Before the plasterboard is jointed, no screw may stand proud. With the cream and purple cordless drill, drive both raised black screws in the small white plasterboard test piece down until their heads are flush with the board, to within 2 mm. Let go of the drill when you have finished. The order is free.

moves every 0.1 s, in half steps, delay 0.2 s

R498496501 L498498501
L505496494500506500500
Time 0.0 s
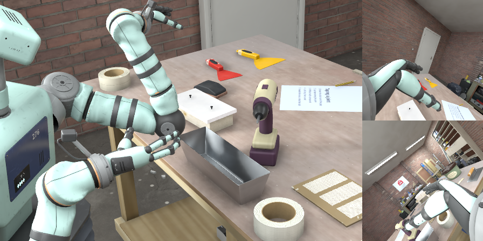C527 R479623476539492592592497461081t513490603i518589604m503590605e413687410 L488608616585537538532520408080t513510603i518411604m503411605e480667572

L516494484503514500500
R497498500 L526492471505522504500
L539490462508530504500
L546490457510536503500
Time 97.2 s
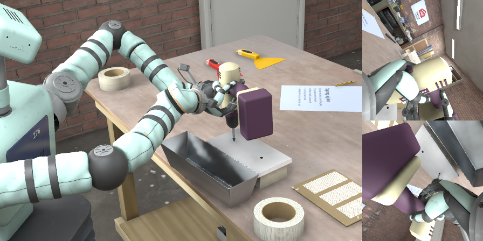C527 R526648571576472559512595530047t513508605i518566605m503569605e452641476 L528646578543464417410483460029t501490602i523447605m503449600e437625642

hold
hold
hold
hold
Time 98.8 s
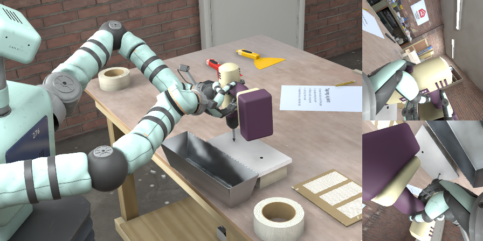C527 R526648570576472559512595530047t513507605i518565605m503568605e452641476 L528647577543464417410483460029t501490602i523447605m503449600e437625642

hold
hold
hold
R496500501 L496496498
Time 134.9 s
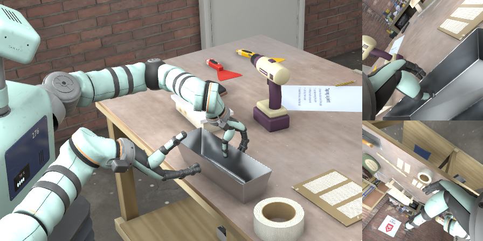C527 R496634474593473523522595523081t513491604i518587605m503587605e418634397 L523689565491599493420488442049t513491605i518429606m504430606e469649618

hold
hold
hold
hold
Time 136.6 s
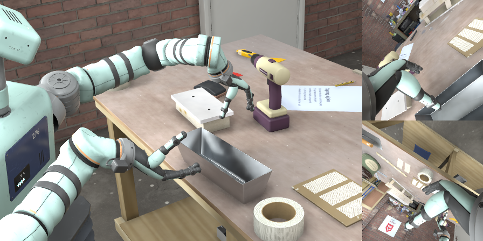C527 R496634474593473523522595523081t513491604i518587605m503587605e418634397 L527657567490599493420488442080t513510603i518410604m504411605e471632616

L498482501e499484496
L498494501
hold
hold
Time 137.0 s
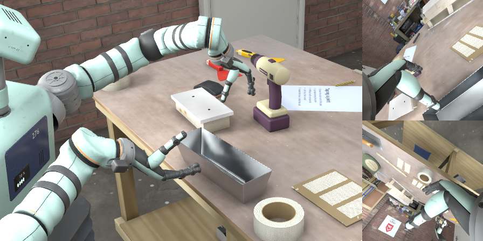C527 R496634474593473523522595523081t513491604i518587605m503587605e418634397 L527648568491599493420488442080t513510603i518410604m504410605e470625615

hold
hold
hold
hold
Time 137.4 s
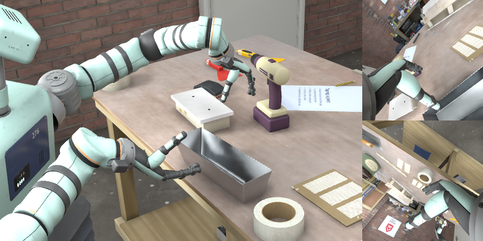C527 R496634474593473523522595523081t513491604i518587605m503587605e418634397 L528648568491599493420488442080t513510603i518410604m504411605e470625615

hold
hold
hold
hold
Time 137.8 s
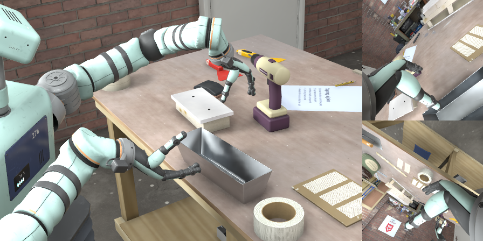C527 R496634474593473523522595523081t513491604i518587605m503587605e418634397 L528648568491599493420488442080t513510603i518410604m504410605e470625615

done
